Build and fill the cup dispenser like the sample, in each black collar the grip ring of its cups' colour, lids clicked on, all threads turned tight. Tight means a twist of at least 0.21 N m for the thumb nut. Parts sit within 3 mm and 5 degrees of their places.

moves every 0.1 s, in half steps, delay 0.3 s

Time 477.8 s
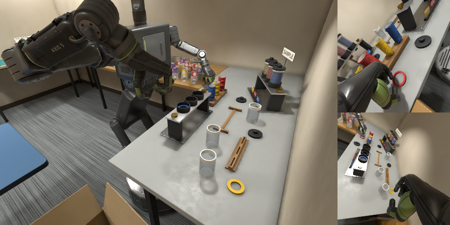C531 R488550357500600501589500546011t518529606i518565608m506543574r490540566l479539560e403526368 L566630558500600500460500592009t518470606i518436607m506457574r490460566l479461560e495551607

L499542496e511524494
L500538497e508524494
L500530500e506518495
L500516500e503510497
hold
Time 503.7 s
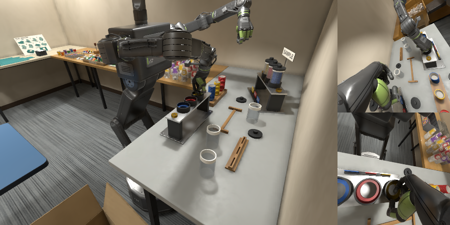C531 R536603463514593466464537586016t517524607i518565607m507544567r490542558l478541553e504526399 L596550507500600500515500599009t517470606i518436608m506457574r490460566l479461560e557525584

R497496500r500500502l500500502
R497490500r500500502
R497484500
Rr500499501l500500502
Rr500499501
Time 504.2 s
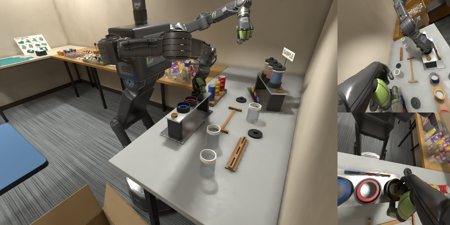C531 R536602463514593466464537586013t517527606i517567607m507543574r490542564l478540557e504526399 L596550507500600500515500599009t517470606i518436608m506457574r490460566l479461560e557525584

Ri500499500r500499501
Rr500500501l501499501
R496494498t499493500i499506500
R495474488502502499500t498484506i498517508
R494454471503508497500t499481514i498524518
R493454441507516496500t501480517
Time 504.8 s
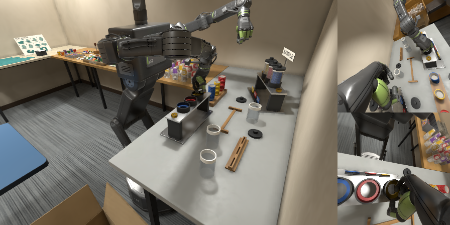C531 R536600463514593466464537586014t517526606i517567608m507543574r490540566l479539560e503525398 L596550507500600500515500599009t517470606i518436608m506457574r490460566l479461560e557525584

R490464412512524495500t502488512e432486424
R487472397515530496500t500495504i500501501e417492418
R487480397515530496500t498499501
R488484398515530496500t498499500
R489488400513530497500
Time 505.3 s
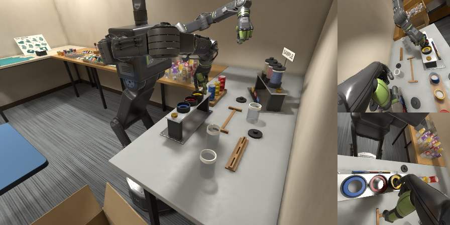C531 R535591448513595470477532592051t517502624i515592625m507543574r490540566l479539560e493521386 L596550507500600500515500599009t517470606i518436608m506457574r490460566l479461560e557526584

R488492398512530498500e422514456
R488496398512530498500e422514463
R490500397512530498500e425518469
R488504395513530500500e434520477
R487506397513530500500
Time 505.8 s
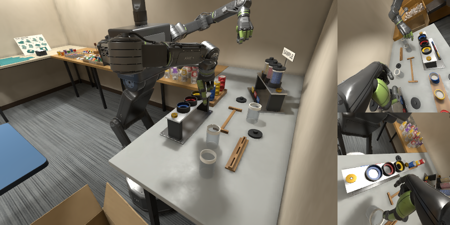C531 R532588418508598481509518598051t515501624i515592625m507543574r490540566l479539560e465525367 L596550507500600500515500599009t517470606i518436608m506457574r490460566l479461560e557526584

R487510397511532501500
R489514400511532501500
R489516400510530502500
R488518398510530502500e476516496
R489520402510530502500e483510498
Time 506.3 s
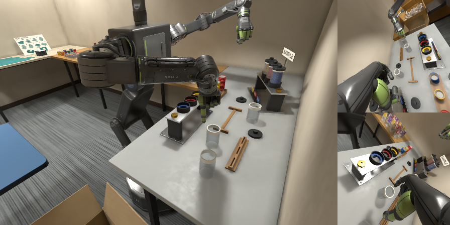C531 R530591390504600492537507593051t515501624i515592625m507543574r490540566l479539560e449531362 L595550507500600500515500599009t517470606i518436608m506457574r490460566l479461560e557526584

R489528415507526502500
R490534435507520502500
R495540463
R497540487500504500500
R500524500
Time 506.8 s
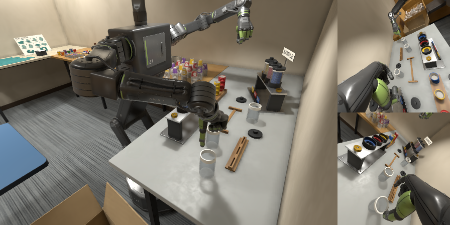C531 R528598366500600500559500581051t515501624i515592625m507543574r490540566l479539560e445536361 L595550507500600500515500599009t517470606i518436608m506457574r490460566l479461560e557526584

hold
R498498501
hold
hold
Ri501501500m500500501
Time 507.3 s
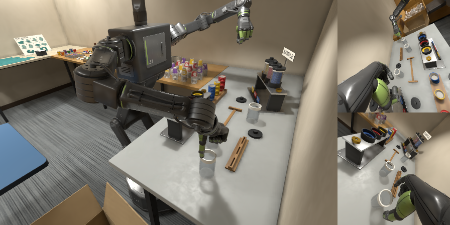C531 R528604364500600500560500580051t515501624i515592625m507543574r490540566l479539560e446539361 L596550507500600500515500599009t517470606i518436608m506457574r490460566l479461560e557526584

Rt500497500i502505500m499501511
Rt500492500i505510500m498512533
Rt500488499i507511499m499542547
Rt500490499i507509499m500556538
Rm502549518
Rm502528503
Rt500499500
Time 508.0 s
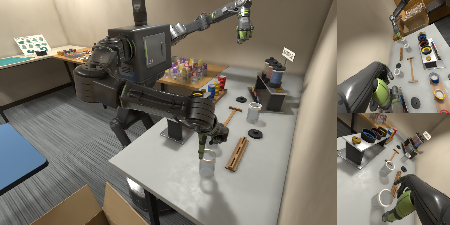C531 R528604364500600500560500580078t515491624i521602625m505566617r490540566l479539560e446539361 L596550507500600500515500599009t517470606i518436608m506457574r490460566l479461560e557526584

hold
hold
R502516506t500513501i500488501m500489499
R506536508t500514501
R505544506t500512501i500489500m500489500
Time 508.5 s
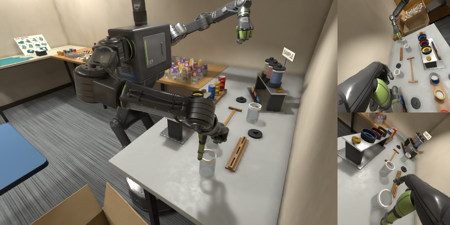C531 R528604364500600500560500580096t515488623i524606624m507606626r490540566l479539560e446539361 L596550507500600500515500599009t517470606i518436608m506457574r490460566l479461560e557526584

R501540504t500503501i500501500m500501500l500500499
R498536501t500496499i500498500m500497500e513512503
R497532503t500494499
R498516501t500499501i500494500m500494500r500500499
Rt500503500i500499500m500499501r500499500
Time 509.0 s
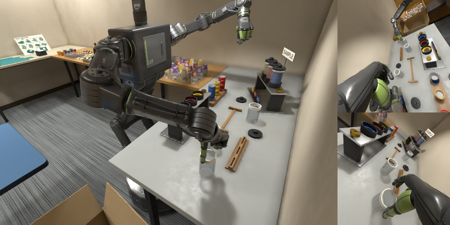C531 R530614366500600500560500580079t515501626i524595625m507596625r490540566l479539560e449544362 L596550507500600500515500599009t517470606i518436608m506457574r490460566l479461560e557526584

R497498500t500502499i500501500
Rt500499499m500501500r500500501l500500501
Rt500500499
Ri500499500m500499500
Rt500503500i500495500m500495500
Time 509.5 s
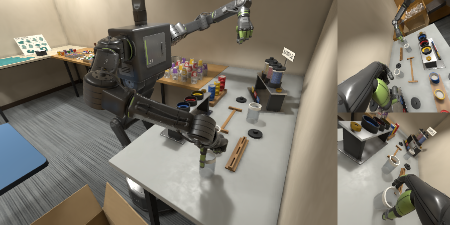C531 R530617366500600500560500580078t515499625i524592625m507592626r490540566l479539559e449545362 L596550507500600500515500599009t517470606i518436608m506457574r490460566l479461560e557526584

Rt500504500
Rt500505500i500495500m500495500
Ri500495500m500495500
Rt500504500i500495500m500495500
Rt500504500i500495500m500495500
Rt500504500i500495500m500495500
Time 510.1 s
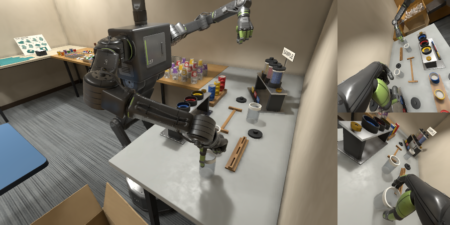C531 R530617366500600500560500580070t515503625i524587625m507587625r490540566l479539560e449545362 L596550507500600500515500599009t517470606i518436608m506457574r490460566l479461560e557526584

Rt500504500i500495500m500495500
Rt500504500i500495500m500495500
Rt500505500i500495500m500495500
Rt500504500i500498500m500498500
Rt500513499i499495499m500495498r500500497l500501498
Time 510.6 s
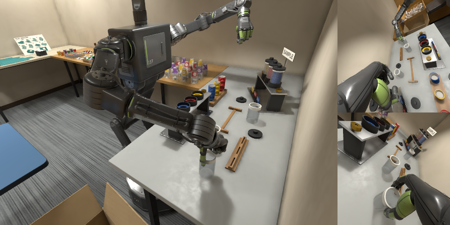C531 R530617366500600500560500580056t515508624i524579625m507579625r490540566l479539560e449545362 L596550507500600500515500599009t517470606i518436608m506457574r490460566l479461560e557526584

Rt501521498i499492499m499492498l501500497
Rt501523497i499490498m499490497r500500497l501500497
Rt502524497i499488498m500488497r500500497l501501497
Ri499487498r500500497l501500497
Rr500500497l500500498
Rr500500497l500500498
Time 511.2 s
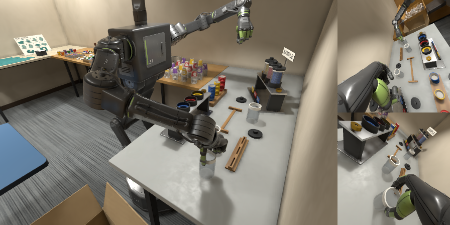C531 R530617366500600500560500580052t515511624i524578625m506578625r490540564l479539557e449545362 L596550507500600500515500599009t517470606i518436608m506457574r490460566l479461560e557526584

hold
Ri498488498r500501497l500501498
hold
R498498501
Rr499501499l500501499
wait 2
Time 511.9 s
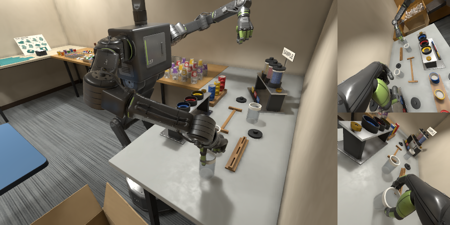C531 R530617366500600500560500580052t515510624i524577625m507577625r491541557l479540552e449545362 L596550507500600500515500599009t517470606i518436608m506457574r490460566l479461560e557526584

R498472501r500501499l500501499
R498444501
R497414500
R498396501e489454496
R498386507e493450498
R497390518501496502500e493450501
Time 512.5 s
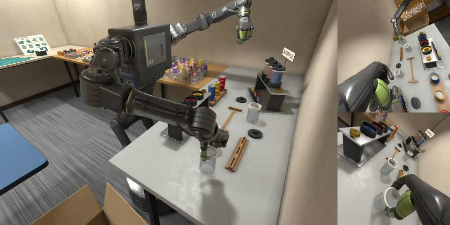C531 R530607366500600500560500580052t515510624i524577625m507577625r490542556l478542551e447541361 L596550507500600500515500599009t517470606i518436608m506457574r490460566l479461560e557526584

R495406544503492500500
R495420569502488499500
R493444592500484500500
R490466604500482500500
R490478610500480500500e513484503
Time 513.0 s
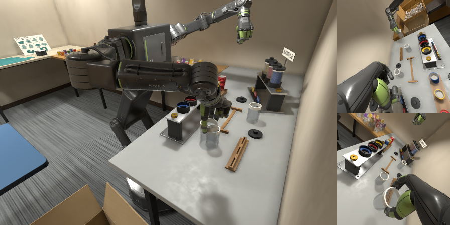C531 R529582373500600501557499582052t515510624i524577625m507577625r490542556l478542551e445530361 L596550507500600500515500599009t517470606i518436608m506457574r490460566l479461560e557526584

R491484611500480500500e522480505
R491488611502482499500
R490490613503480500500
R491486611503480500500
R491486609502482499500e550482513
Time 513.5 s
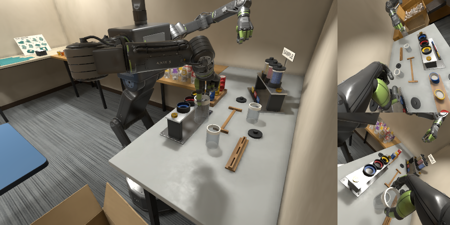C531 R527574404500600500540500592052t515510624i524577625m507577625r490542556l478542551e448524362 L596550507500600500515500599009t517470606i518436608m506457574r490460566l479461560e557526584

R490488610500480500500e555478516
R488490611500480500500e562478521
R490490610502480499500e566482526
R491492601502482499500e567486530
R492510575502488499500e552496525
